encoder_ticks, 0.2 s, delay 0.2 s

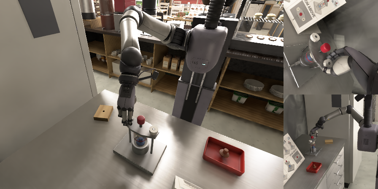R joints 125 38 46 89 103 37 -154, 605 -129 155, 0 0 -100, 94 33 0, 26, tips 13 20 104, 20 59 105, 5 59 105, -8 33 54. Torso joints 781. Base. Camera 888 67 510, -71 -38 -59, -48 87 2
3469,2477,2566,3057,3216,2470,294,26,13,20,104,20,59,105,5,59,105,-8,33,54,781,0,0,2048

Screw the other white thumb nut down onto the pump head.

3439,2504,2610,3047,3230,2481,214,8,14,31,103,19,53,104,5,52,104,-8,34,54,782,0,0,2048
